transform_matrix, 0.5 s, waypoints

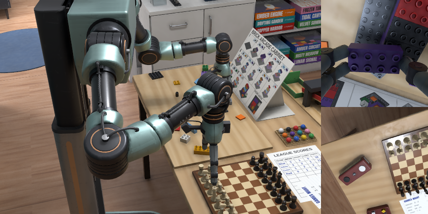R 350 -359 325, 0 0 -100, 0 100 0, 126, tips 0 -75 146, 12 74 147, -12 74 147. L 476 385 111, 0 0 -100, -57 82 0, 57, tips 0 38 145, 12 -37 147, -12 -37 146. Base. Camera 232 -1289 1107, -2 84 -54, 100 0 -3
right matrix: -1.000 0.000 -0.002 0.350 0.000 1.000 0.002 -0.359 0.002 0.002 -1.000 0.325; gripper: 0.126; thumb: 0.000 -0.075 0.146; index: 0.012 0.074 0.147; middle: -0.012 0.074 0.147
left matrix: -0.824 -0.566 -0.002 0.476 -0.566 0.824 0.001 0.385 0.001 0.002 -1.000 0.111; gripper: 0.057; thumb: 0.000 0.038 0.145; index: 0.012 -0.037 0.147; middle: -0.012 -0.037 0.146
base: 0.000 0.000 0.000

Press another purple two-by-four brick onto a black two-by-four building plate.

left matrix: -0.945 -0.328 -0.006 0.455 -0.328 0.945 0.005 0.424 0.005 0.007 -1.000 0.103; gripper: 0.043; thumb: 0.000 0.011 0.138; index: 0.012 -0.016 0.142; middle: -0.012 -0.017 0.142
